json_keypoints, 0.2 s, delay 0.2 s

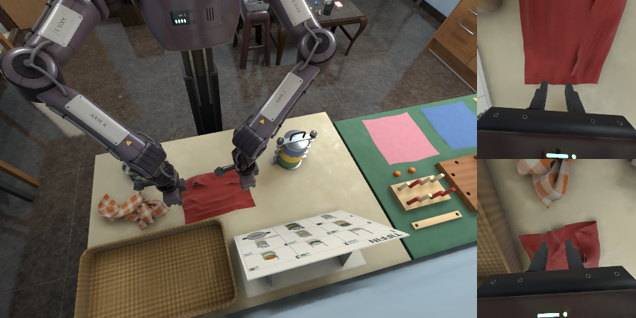R 492 -176 67, 0 7 -100, -100 0 0, 30. L 493 64 69, 0 0 -100, -100 1 0, 30. Base. Camera 827 -47 844, -49 13 -86, 24 97 1
{"right": {"points": [491.9, -184.3, 187.1, 517.4, -176.0, 67.4, 467.3, -175.8, 67.3]}, "left": {"points": [493.1, 63.5, 189.2, 468.4, 63.8, 69.2, 518.5, 63.5, 69.3]}, "base": [0.0, 0.0, 0.000]}

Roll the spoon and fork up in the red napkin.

{"right": {"points": [529.5, -166.4, 215.9, 554.5, -166.7, 95.9, 504.4, -166.4, 95.9]}, "left": {"points": [529.9, 69.3, 217.1, 504.9, 69.7, 97.1, 554.9, 69.4, 97.1]}}
